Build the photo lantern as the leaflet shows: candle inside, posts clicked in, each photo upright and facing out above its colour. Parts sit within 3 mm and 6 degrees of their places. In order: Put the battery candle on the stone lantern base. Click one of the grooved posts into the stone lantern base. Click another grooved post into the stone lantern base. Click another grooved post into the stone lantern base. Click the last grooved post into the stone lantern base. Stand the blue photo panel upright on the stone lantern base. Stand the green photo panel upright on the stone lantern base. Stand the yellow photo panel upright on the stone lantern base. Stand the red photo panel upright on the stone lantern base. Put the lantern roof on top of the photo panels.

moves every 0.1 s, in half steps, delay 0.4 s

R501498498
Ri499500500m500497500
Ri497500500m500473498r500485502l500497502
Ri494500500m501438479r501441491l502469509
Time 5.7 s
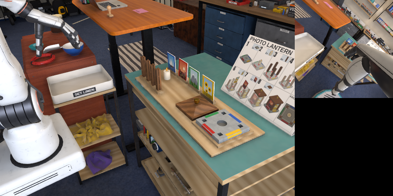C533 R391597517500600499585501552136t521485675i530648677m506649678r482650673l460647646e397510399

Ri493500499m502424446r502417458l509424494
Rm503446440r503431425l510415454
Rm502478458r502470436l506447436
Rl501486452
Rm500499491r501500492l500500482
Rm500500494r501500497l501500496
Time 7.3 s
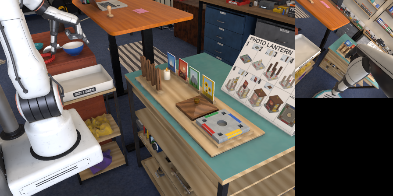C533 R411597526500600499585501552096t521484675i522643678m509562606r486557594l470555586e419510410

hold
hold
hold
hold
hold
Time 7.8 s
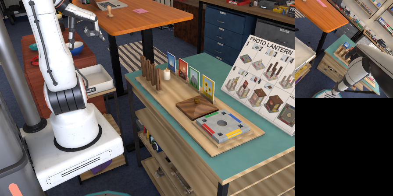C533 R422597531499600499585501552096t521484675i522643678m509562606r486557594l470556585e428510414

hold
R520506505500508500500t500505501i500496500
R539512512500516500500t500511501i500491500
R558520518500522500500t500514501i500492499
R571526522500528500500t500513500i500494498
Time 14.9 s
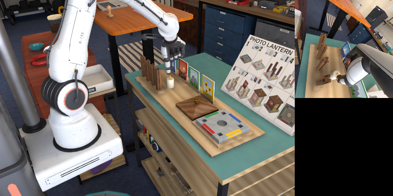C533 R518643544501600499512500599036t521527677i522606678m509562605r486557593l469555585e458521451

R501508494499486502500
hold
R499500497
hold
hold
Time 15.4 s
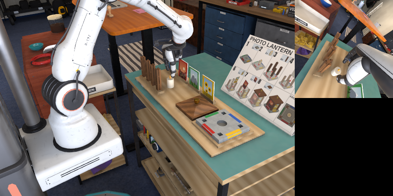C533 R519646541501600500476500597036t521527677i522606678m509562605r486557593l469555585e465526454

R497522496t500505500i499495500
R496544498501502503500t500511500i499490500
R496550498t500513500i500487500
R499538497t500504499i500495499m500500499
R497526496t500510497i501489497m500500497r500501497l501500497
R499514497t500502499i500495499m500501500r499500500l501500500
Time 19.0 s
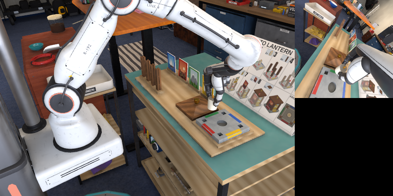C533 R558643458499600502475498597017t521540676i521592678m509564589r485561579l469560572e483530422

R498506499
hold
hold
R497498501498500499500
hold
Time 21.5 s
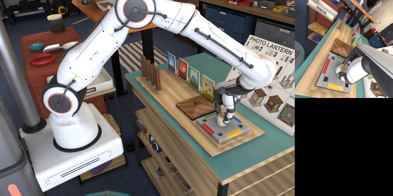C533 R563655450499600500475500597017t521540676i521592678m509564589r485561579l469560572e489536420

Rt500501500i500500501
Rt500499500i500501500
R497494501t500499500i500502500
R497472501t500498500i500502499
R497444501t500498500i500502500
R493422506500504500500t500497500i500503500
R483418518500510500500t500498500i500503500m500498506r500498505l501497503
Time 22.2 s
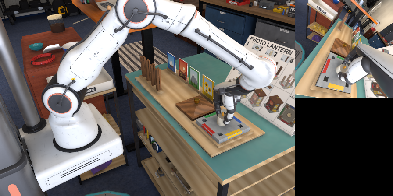C533 R563655450499600500475500597020t521538676i521594678m509564589r485561579l469560572e489536420

R460438548500524500500m500499508l500498504
R438464575500538500500t500499500m500499508r501496506l501497508
R426480591500544500500i500501500m499500509r500499508l501500505
R425484593500546500500m499499507r500499506l501500503
R426486591503548499500m500499505r500501505l501500502
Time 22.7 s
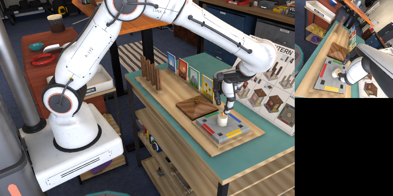C533 R561638453500600500481499598024t521535676i521598678m509563592r485559582l469558574e477526422

R427484590504548497500m500500503r500500503l500500502
R424484591502546496500r500500503l500500502
R429486586501544498500m500501502l500500502
R442488572503536499500
R456488557504528497500
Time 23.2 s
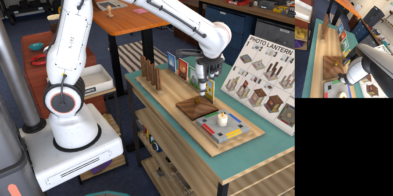C533 R542633478498600500524500597025t521534676i522600678m509561603r486557591l469556581e451513427

R460492548501524498500l501499501
R462492544500524500500
R468492540503520499500
R474492532503516499500
R476494528500516500500
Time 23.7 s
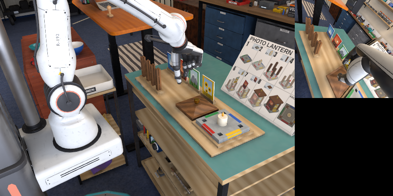C533 R527630497500600500557500582025t521534676i522600678m509562605r486557594l469556583e435510426

R477494531500516500500
R477494531500516500500
R477494529500516500500
R475492530502516501500
R474492532503516499500
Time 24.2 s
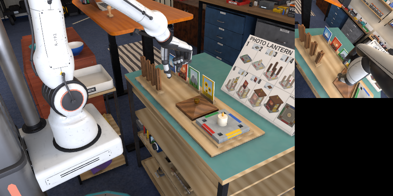C533 R519629508500600500571500571025t521534676i522600678m509562605r486557594l470555584e431510425

R473494534501518498500
R473494534500518500500
R473494534500518500500
R467506542500522500500
R458520553500528500500
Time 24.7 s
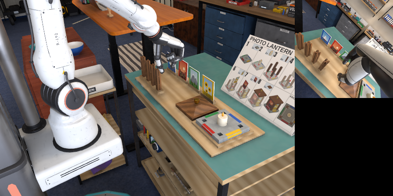C533 R512628517500600500581500559025t521534676i522600678m509562605r486557594l470555584e430510426

R467536542500522500500
R485548517
R498544499
R501526494
R500510496
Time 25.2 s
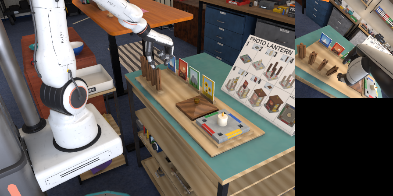C533 R503630529500600500591500541025t521534676i522600678m509562605r486557594l470555584e433511435

hold
R501498498
hold
hold
hold
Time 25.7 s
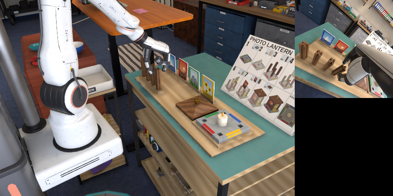C533 R502638530500600500592500539025t521534676i522600678m509562605r486557594l470555584e435512439

hold
R502498496
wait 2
R499502497
R499506497502500501500t500504500i500496500
R501508498
R502504496i500496500
Rt500503500i500495500
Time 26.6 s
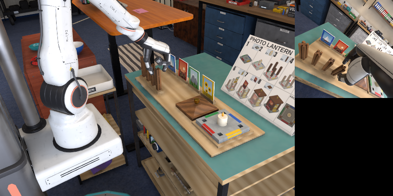C533 R502638530500600500592500539025t521534676i522600678m509562605r486557594l470555584e435512438

Rt500503500
Ri500495500
Rt500503500i500495500
Rt500503500i500495500
Rt500503500i500495500
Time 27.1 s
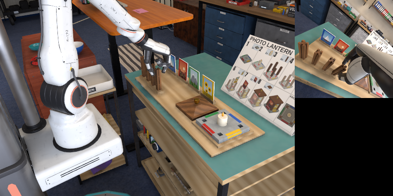C533 R502640529499600500592500539018t521539676i522594678m509562605r486557594l470555584e436512439

Rt500503500i500495500
Rt500503500i500495500
Rt500503500i501494500
Ri501496499
Rt501510497i502490496m500500497r500500497l500500498
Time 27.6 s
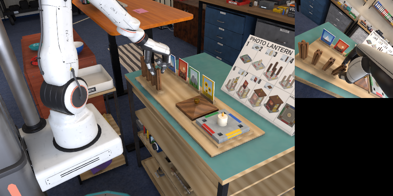C533 R502640529499600500592500539010t521543676i522587678m509562606r486557594l470555584e436512439

R499496497t501518495i502483494m500499495r500500496l501501496
R499480497t502520494i503482493r500500496
R503462495i503481493m500500495r500500496l501501496
R515446483t502520494m500500495r500500496l501501497
R530442463r500501496l501501497
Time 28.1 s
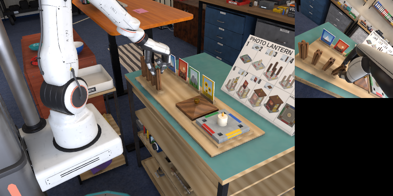C533 R502640529499600500592500539006t522545676i523583678m509562604r486557592l470556583e436512439

R555454435500500500500m500500496r500501496l500501497
R576472412m500500496r500501496l500501497
R587482404
R588480402499502497500m500500496r499501497l500501497
R586480401
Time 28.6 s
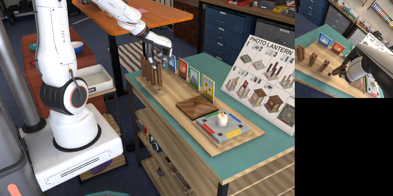C533 R507628524500600501592500539005t522545676i522582678m509562597r486558586l470557577e432510429

R586480401m500501497r500502498
R585482403
R585480403m500502498r500502498
R587480404
R585480403499500497500
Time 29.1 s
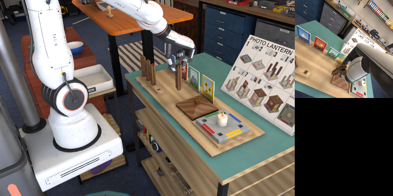C533 R530623498500600502592499539005t521545676i522582678m510562591r486559581l469559573e430510423

R585482403
R586482401
R586488401497502496500
R581500408
R574530418
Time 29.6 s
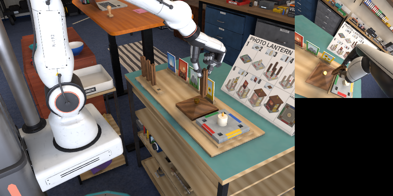C533 R554617472500600502592499539006t521545676i522582678m510564589r486561580l469559572e437510424

R561560431499500497500
R538568456
R516556479
R503534495
R497518501
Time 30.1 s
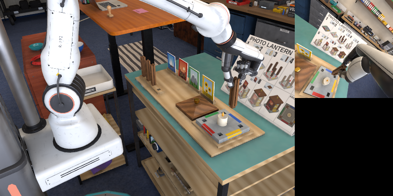C533 R576620447501600502592498538006t521545676i522582678m510564589r486561580l469559572e454514422

R496506503
hold
hold
hold
hold
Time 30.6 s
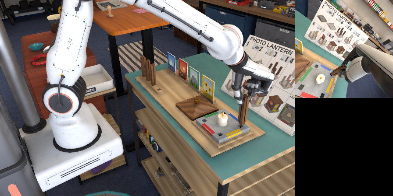C533 R580631443502600502592498538006t521545676i522582678m510564589r486561580l469559572e460516422

hold
R496498500
R495498502
R497498501
hold
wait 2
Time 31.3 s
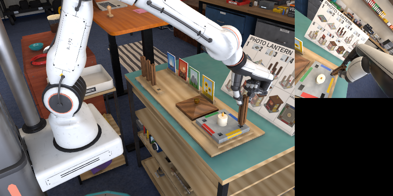C533 R580631443502600501592497538006t521545676i522582678m510564589r486561580l469559572e460516422

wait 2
R502502501500500504500
R504508502499500506500
R504510502
R500510500499500502500
R498510499
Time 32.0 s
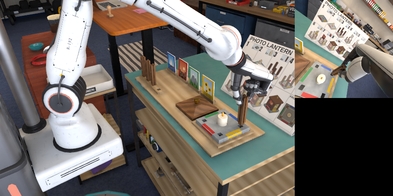C533 R580632443501600501592499538006t521545676i522582678m510564589r486561580l469559572e461517422

R498512499
hold
hold
R497498501t503520494i503482494
hold
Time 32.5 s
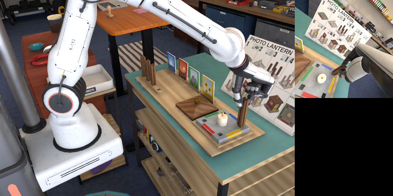C533 R580635443499600501592501538006t521545676i522582678m510564589r486561580l469559572e463518422

Rt504524492i504479492
R498502499t504531489i505471488
R498506499t504532488i505469487
R498514499t504532488
R496520498i504468486
R496522500i495467485
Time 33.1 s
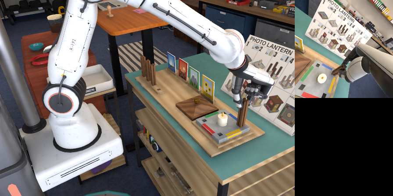C533 R580636443499600501592501538006t522546676i523583678m510564589r486561580l469559572e464518422

R495516502
R496500500
R496490498t507532488i502468486
R498484499
R498482499
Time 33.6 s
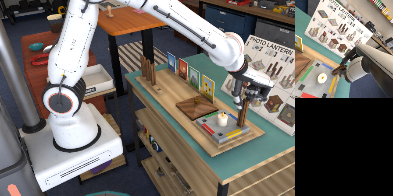C533 R581638443499600501593500538005t521547676i527583678m510564589r486561580l469559572e465519422

hold
Ri505469487
hold
hold
hold
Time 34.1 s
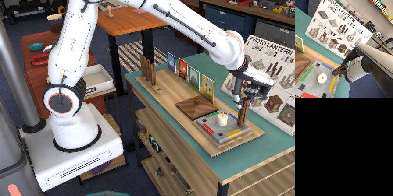C533 R580636443499600501593501538005t522546676i523583678m510564589r486561580l469559572e464518422

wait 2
R496490500498496499500t507529490i505473489
R495486502499492497500t507527491i504475491
R495492502499494497500t506525492i504477492
R496506500t504523492i504478492
R498512499t503521493i504478492
R498514499t502520494
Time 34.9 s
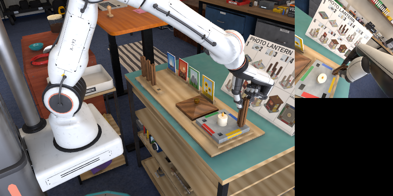C533 R580635443500600500592500540005t523546676i522583678m510564589r486561580l469559572e463518422

Rt502519494i503478492
Ri503479492
hold
Rt501519494
Rt501518494i503480493
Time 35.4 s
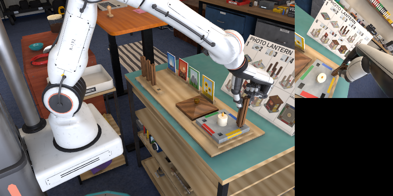C533 R580636443501600500591499542005t525547676i523584679m510564589r486561580l469559572e464518422

R496500498
R495492497502500501500
R493488492510500498500
R492486485518500495500
R490492478521500492500
R491496476519500491500
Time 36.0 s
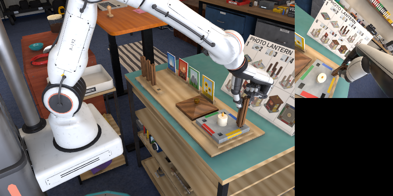C533 R580636443500600500591500542006t524547676i522584678m510564589r486561580l469559572e463518422

R494498484513500495500
Rt500518494
hold
hold
hold
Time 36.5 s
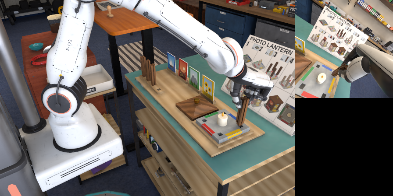C533 R579634440506599515590488541006t524547676i522584678m510564589r486561580l469559572e461517418

hold
hold
R496504498505490494500
R495510497508484488500
R495510496507488490500
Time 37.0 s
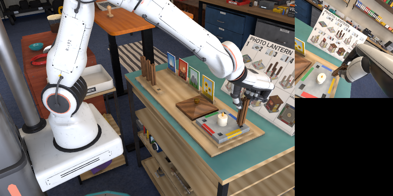C533 R579634440506598516590488541006t523547676i522584678m510564589r486561580l469559572e461517418

R497504496
R496502494
R495500491
R497500496497500501500
R498502504495500502500
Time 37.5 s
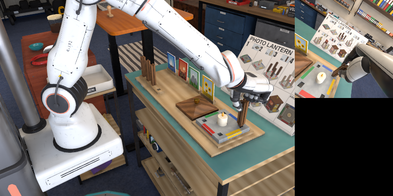C533 R578635439511597521586480548006t523547676i522584678m510564589r486561580l469559572e463518416

R502506514489500504500
R506508520484500506500
R506510525481500509500
R506510525481500507500t500518495i504479493
R504510515488500503500
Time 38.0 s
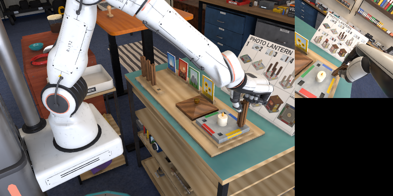C533 R578636439509598517586484548006t523547676i522584678m510564589r486561580l469559572e463518417

hold
hold
hold
R497500501t501523493i503476491
R497506501t502531489i505469487
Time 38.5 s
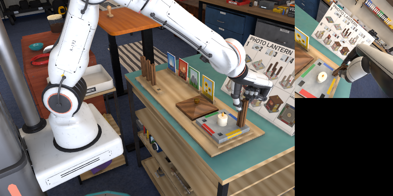C533 R580638443504600505587494550006t522546676i523583678m510564589r486561580l469559572e465518420

R498516499t502532488i505467486
R498522499t503532488
R498522499i506466485
hold
R496510503
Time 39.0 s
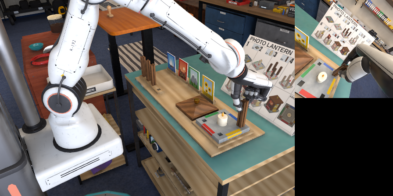C533 R580639443505600505587493550005t522547676i522583678m510564589r486561580l469559572e465519420

R496502503
R497496501
R497492501
hold
hold
